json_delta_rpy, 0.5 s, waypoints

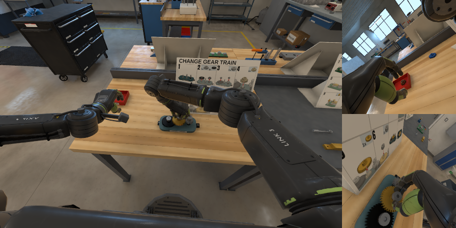R 502 -6 76, 1 0 -100, 2 -100 0, 19, tips 14 29 124, 24 63 125, 6 63 125, -10 43 56, -22 42 51. L 474 265 173, 50 4 -86, -86 -7 -50, 34, tips 15 -22 124, 23 -72 126, 6 -72 126, -10 -41 66, -21 -39 59. Base. Head 4 50. Camera 99 9 574, 64 4 -77, 7 -100 0

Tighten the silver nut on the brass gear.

{"right": {"position": {"x": -0.6, "y": 0.8, "z": -1.0}, "rotation": {"roll": 0.2, "pitch": -0.2, "yaw": 37.4}, "grip": 0.31, "thumb": {"thumb_x": -0.1, "thumb_y": -5.7, "thumb_z": 0.0}, "index": {"index_x": -0.2, "index_y": 5.4, "index_z": -0.3}, "middle": {"middle_x": 0.0, "middle_y": 4.6, "middle_z": -0.2}, "ring": {"ring_x": -0.1, "ring_y": 0.3, "ring_z": -0.2}, "little": {"little_x": 0.4, "little_y": 0.0, "little_z": 0.0}}, "left": {"position": {"x": 0.2, "y": -0.7, "z": 0.0}, "thumb": {"thumb_x": 0.0, "thumb_y": 0.6, "thumb_z": 0.0}, "middle": {"middle_x": 0.0, "middle_y": -0.7, "middle_z": 0.0}, "ring": {"ring_x": 0.0, "ring_y": 0.0, "ring_z": 0.1}, "little": {"little_x": 0.6, "little_y": -0.3, "little_z": -0.9}}, "base": {"forward": 0.0, "left": -0.1, "turn_left": 0.0}}
